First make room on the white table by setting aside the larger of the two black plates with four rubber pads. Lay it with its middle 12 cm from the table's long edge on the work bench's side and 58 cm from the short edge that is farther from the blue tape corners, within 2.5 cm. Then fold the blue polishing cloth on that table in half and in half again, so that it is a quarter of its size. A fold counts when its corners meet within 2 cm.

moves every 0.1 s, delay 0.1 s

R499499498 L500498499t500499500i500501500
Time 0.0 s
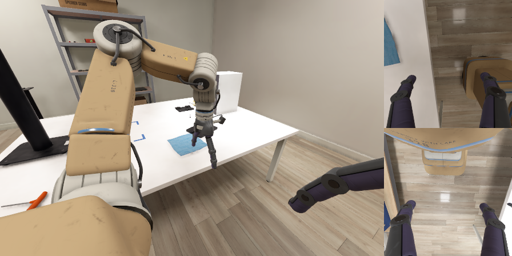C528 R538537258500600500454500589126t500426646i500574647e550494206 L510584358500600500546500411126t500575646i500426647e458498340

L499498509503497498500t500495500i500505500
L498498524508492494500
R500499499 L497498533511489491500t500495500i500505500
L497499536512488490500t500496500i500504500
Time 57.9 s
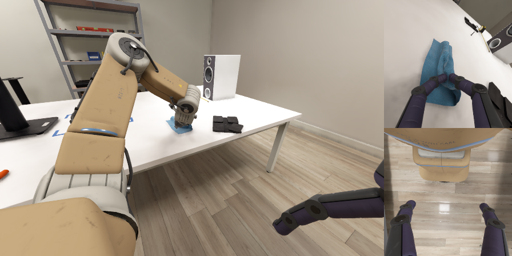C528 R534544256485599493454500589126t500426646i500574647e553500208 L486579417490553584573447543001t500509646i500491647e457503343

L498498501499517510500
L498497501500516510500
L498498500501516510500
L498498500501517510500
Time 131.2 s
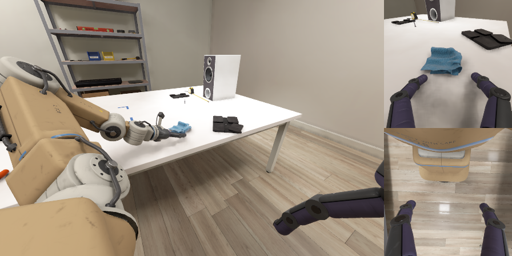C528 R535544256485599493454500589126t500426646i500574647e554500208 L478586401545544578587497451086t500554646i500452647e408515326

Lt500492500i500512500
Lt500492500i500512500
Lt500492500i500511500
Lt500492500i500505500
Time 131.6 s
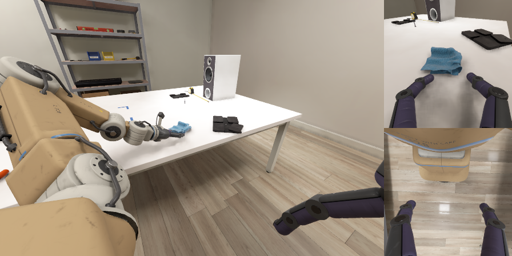C528 R535544256485599493454500589126t500426646i500574647e554500208 L478586401545544578587497451063t500545646i500465647e408515326

Lt500492500i500504500
Lt500488500
Lt500497499i500508498
Lt500487497i500522494
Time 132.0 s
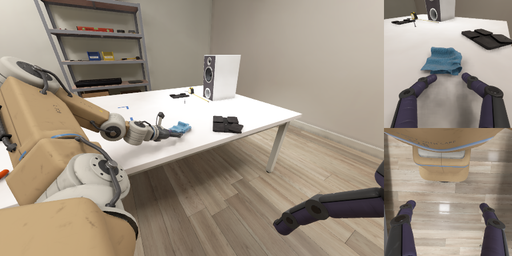C528 R535544256485599493454500589126t500426646i500574647e554500208 L478586401545544578587497451045t500533646i500471647e408515326

Lt500495499i500506499
Lt500486497i500513496
Lt500502502i500488503
hold
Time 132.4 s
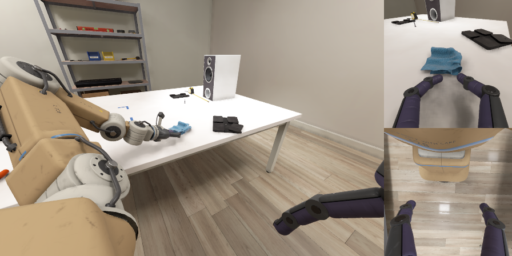C528 R535544256485599493454500589126t500426646i500574647e554500208 L478586401545544578587497451023t500524644i500484644e408515326

Lt500507502
hold
L499499501500501499500
L497499504499503497500
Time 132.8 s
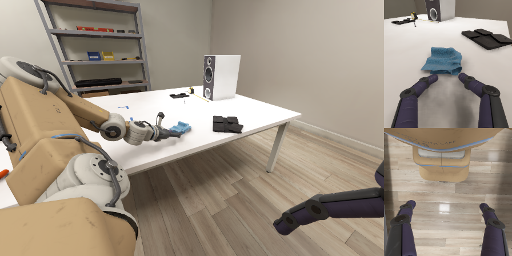C528 R535544256485599493454500589126t500426646i500574647e554500208 L478586401545544578587497451041t500530646i500472647e408515327

L496499506498505496500
L495500507498506496500
L497500507498505497500
L500500507499503499500
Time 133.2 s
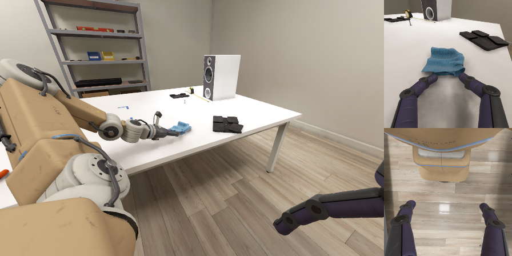C528 R535544256485599493454500589126t500426646i500574647e554500208 L476587403553543573583491445042t500530646i500472647e407516326

L502499507501502500500
L503500506501501501500
L503501504502500503500
L501502501503500505500
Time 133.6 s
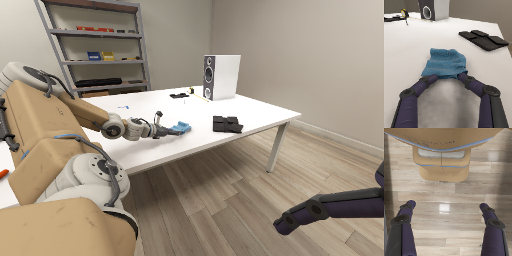C528 R535544256485599493454500589126t500426646i500574647e554500208 L478587406555543572582491443042t500530646i500472647e408518328

L500502499503500504500
hold
Li500499500
hold
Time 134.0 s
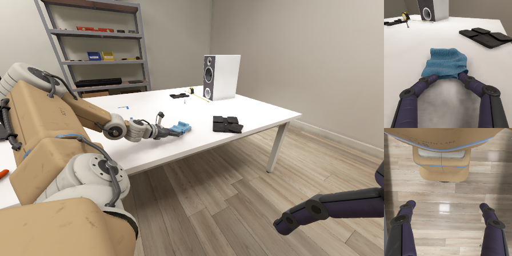C528 R535544256485599493454500589126t500426646i500574647e554500208 L478588407553543573582497443041t500530646i500472646e409518329

hold
L497500500t500511500i500487500
L495500502t500513500i500485500
L495500502t500513500i500484500
Lt500505500i500487500
Lt500499500i500490500
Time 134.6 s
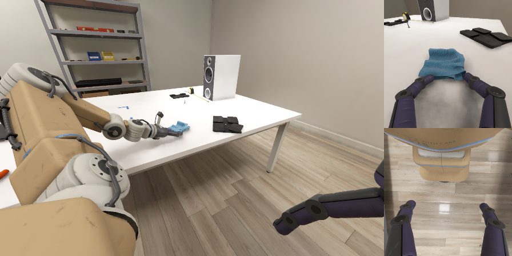C528 R535544256485599493454500589126t500426646i500574647e554500208 L477588408553543573582497443062t500541646i500462646e409518329

Lt500497500
hold
Li500497501
L499499499499501499500t500494500i500503501
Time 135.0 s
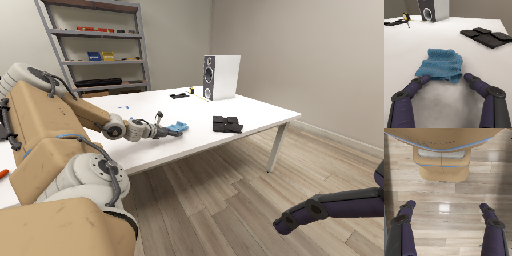C528 R535544256485599493454500589126t500426646i500574647e554500208 L476588408553543573582497443068t500540646i500456646e409518329

L497498499496505495500t500488500i500512501
L496496499493509491500
L495496500494509492500t500495500i500512500
L494498501496506494500t500498500i500502500
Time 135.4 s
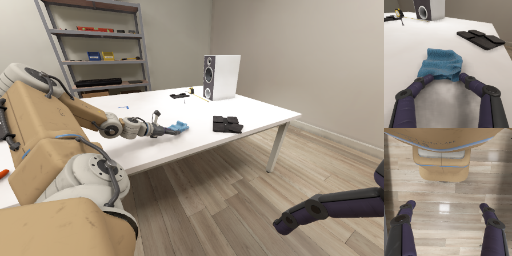C528 R535544256485599493454500589126t500426646i500574647e554500208 L475587408563543565576487436047t500529646i500466647e407519328

L495499501t500486496i500518495
L496499501498501498500t500473491i500533488
L496499502t500496499i500506499
L496499502500500500500t500493499i500512498
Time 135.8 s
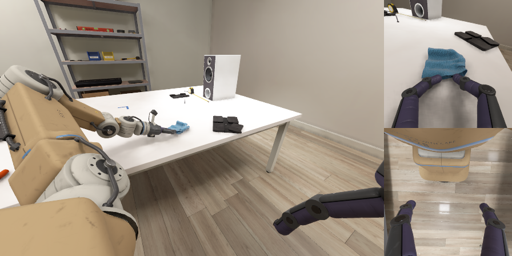C528 R535544256485599493454500589126t500426646i500574647e554500208 L474588409566542562573483434005t500511641i500489640e407520328

L498499501503500504500t500516505i500484506e499503501
L500500499507500508500t500512503i500488504
L500501499508500510500
L500501498508499509500
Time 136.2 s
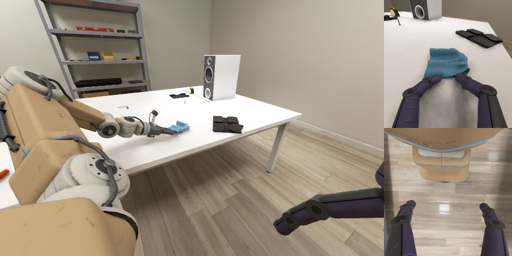C528 R535544256485599493454500589126t500426646i500574647e554500208 L473588409563543565574492433031t500525646i500478646e407520328

L500501499505499506500i500495501
Li500495501
Li500497500
Li500499500
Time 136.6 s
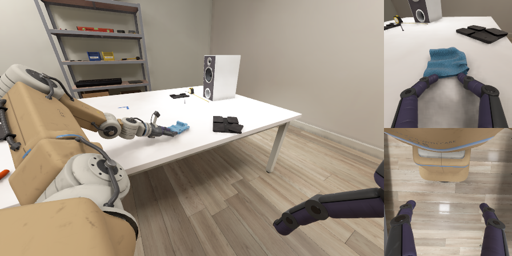C528 R535545256485599493454500589126t500426646i500574647e554500208 L473589409559543568575501434039t500527646i500472647e407519328

L499500499i500501500
L499497498499500499500t500501500
L498495496498500498500
L500494494497498497500
L501494491497494497500
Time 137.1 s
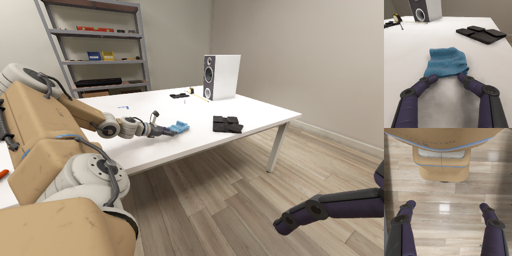C528 R535544256485599493454500589126t500426646i500574647e554500208 L473588408560544567575498434039t500528646i500473647e407518327

L503495490498492497500
L503496490498492497500
L502498493499495498500
hold
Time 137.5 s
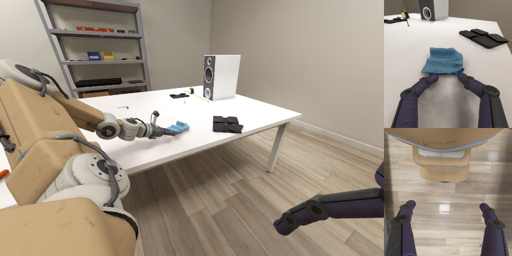C528 R535544256485599493454500589126t500426646i500574647e554500208 L474587405554544572582493443039t500528646i500473647e406517325

L500498499
hold
L500497500500499500500
L501492502501497504500
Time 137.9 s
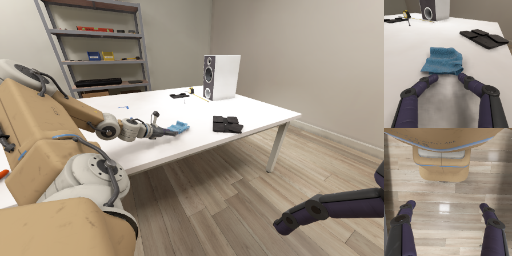C528 R535544256485599493454500589126t500426646i500574647e554500208 L474587405554543572582493443039t500528646i500473647e406517325

L503486504503495508500
L504485507503495509500
L506489510502496507500
L506494512503498507500
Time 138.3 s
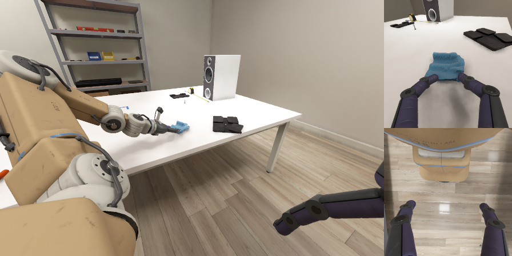C528 R535545256485599493454500589126t500426646i500574647e554500208 L475583407545546576585503448039t500528646i500473647e409513326

L506499509504499507500
L505502505507500510500
L503503500509500512500
L504502497506500509500
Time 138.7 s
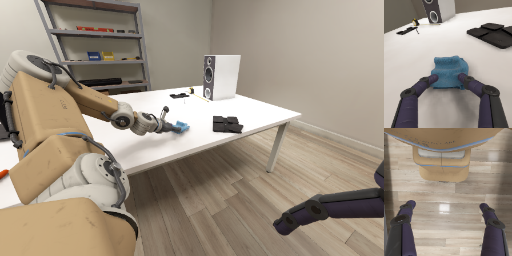C528 R535545256485599493454500589126t500426646i500574647e554500208 L477583411538545580585517450039t500528646i500473647e413513330

L504500496503500505500
L505499495502500502500
L505499495
L504497496498500497500
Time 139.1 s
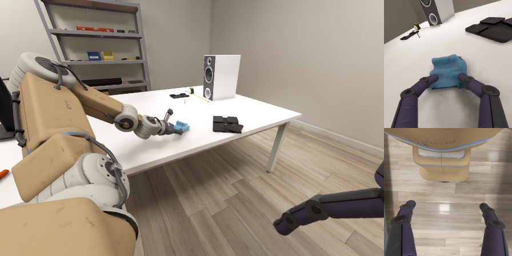C528 R535544256485599493454500589126t500426646i500574647e554500208 L479584409535544583583526451039t500528646i500473647e415514332

L502494497496500494500
L500491497493500490500
L497490497492500487500
L490490495494500490500
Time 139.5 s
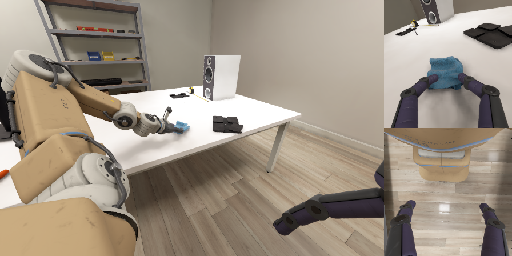C528 R535544256485599493454500589126t500426646i500574647e554500208 L480582408540546579585513449039t500528646i500473647e414512331

L484493492497500495500
L480494491
L481495492
L488496495
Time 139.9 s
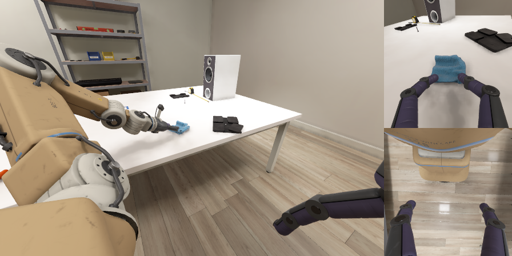C528 R535545256485599493454500589126t500426646i500574647e554500208 L474580406543546578586505449039t500528646i500473647e410510324

hold
L499498499
hold
L499497498t500506500i500494500
L497489495499498499500t500518500i500482500
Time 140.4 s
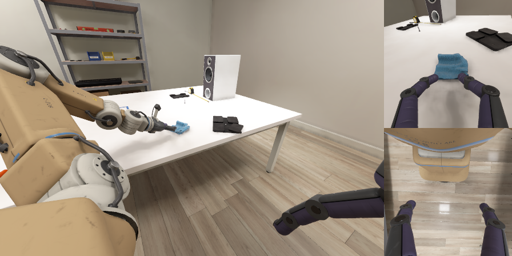C528 R535545256485599493454500589126t500426646i500574647e554500208 L472579405543546578586505449039t500528646i500473647e409509322

L494481492499496498500t500525500i500475500e498489487
L492476490499496498500
L491475490499495498500
L491476490499495498500t500503500
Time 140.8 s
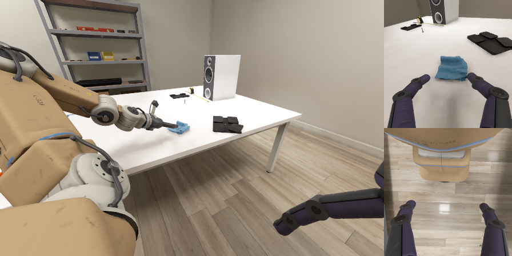C528 R535545256485599493454500589126t500426646i500574647e554500208 L469572402540546579588502454085t500552646i500450647e409503314

L492478491499496498500e500490483
L494485494499497498500e498496489
hold
L500498500500500500500
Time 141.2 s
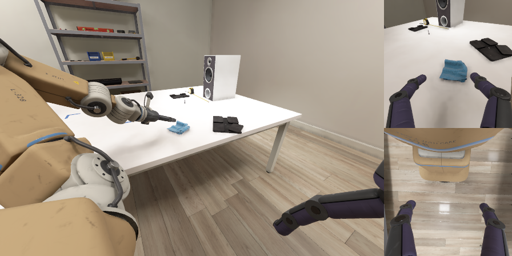C528 R535545256485599493454500589126t500426646i500574647e554500208 L466566399537547580591500458089t500554646i500448647e408500309

hold
L497499500
L484503506501501500500
L470507513502503499500
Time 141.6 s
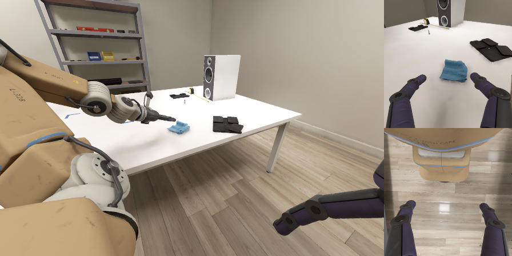C528 R535545256485599493454500589126t500426646i500574647e554500208 L465566400537547580591500458089t500554646i500448647e407501308

L462509517503503498500
L461510517503503499500
L462510517503503499500
L463510517503503499500
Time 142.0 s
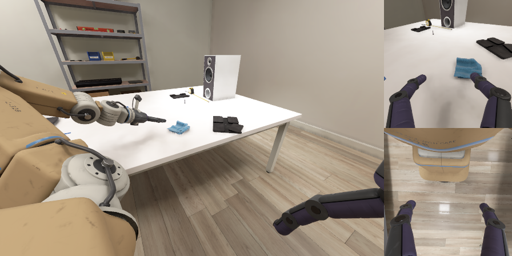C528 R535545256485599493454500589126t500426646i500574647e554500208 L450570407542543580589500454089t500554646i500448647e399511307

L463512517503503499500e495517511
L464514518502502499500e501513518
L464516519502502499500e504514524
L465517519502503499500e505519526
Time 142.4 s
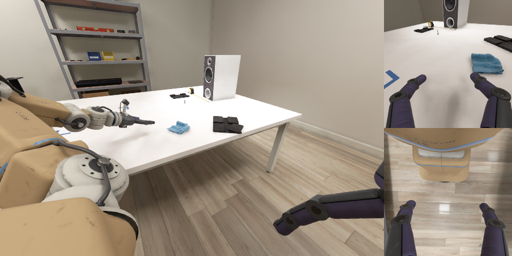C528 R535545256485599493454500589126t500426646i500574647e554500208 L437576414546540580587500450089t500554646i500448647e398516311

L466517518502503499500e504525527
L469516517502503499500e502531523
L480509511
hold
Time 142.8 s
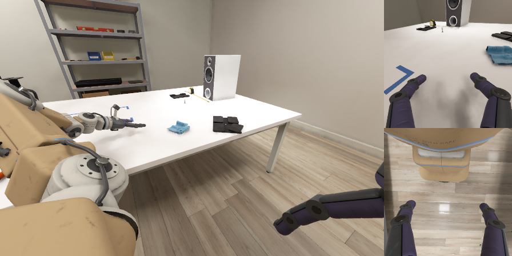C528 R535545256485599493454500589126t500426646i500574647e554500208 L422584423551537578584499445089t500554646i500448647e399528322

L498497500
hold
hold
L520491499498499501500t500491500i500506500
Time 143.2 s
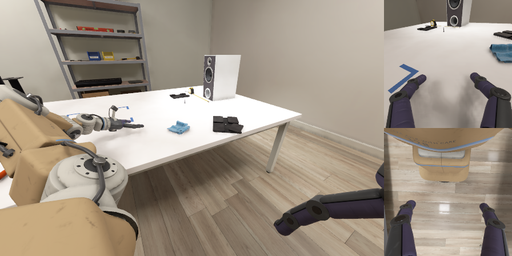C528 R535545256485599493454500589126t500426646i500574647e554500208 L421584423550537578584500446089t500554646i500448647e399528322

L540483498497499502500t500485500i500512500
L550480497496498503500
L549480497496498502500t500493500i500512500
L550481497496499502500i500512500e518474504
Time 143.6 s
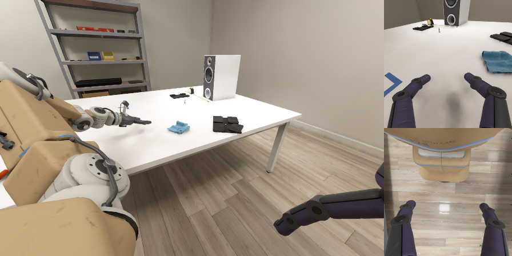C528 R535545256485599493454500589126t500426646i500574647e554500208 L439578423547543577586500448064t500539646i500459647e406514323

L548484498496500502500t500499500i500512500e517481505
L547490499497501502500t500489500i500511500
L545496500497501501500t500488500i500505500
L543501501497502501500t500499500
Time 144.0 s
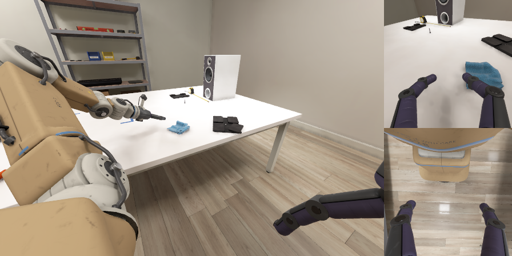C528 R535545256485599493454500589126t500426646i500574647e554500208 L457574423546547575585500448047t500534646i500470647e411508324

L542503502497502501500t500493498i500515496
L541504502498502501500t500499500i500502500
L540504502498502501500t500488498i500512497
L535506503498502500500t500499501i500494502
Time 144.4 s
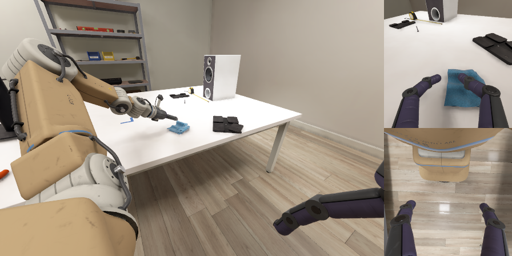C528 R535544256485599493454500589126t500426646i500574647e554500208 L477577424547552572584499446033t500527646i500478646e420508332

L528509504498503500500
L516511504
L508511504500502500500i500497500
L503510503
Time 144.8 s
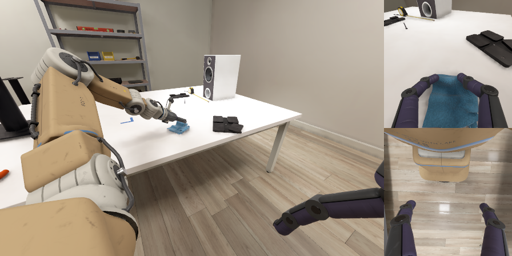C528 R535544256485599493454500589126t500426646i500574647e554500208 L485582426549553569582498443037t500527646i500473647e423512338

L502511504501502500500
L502511504
L502510503500502500500
L501506502
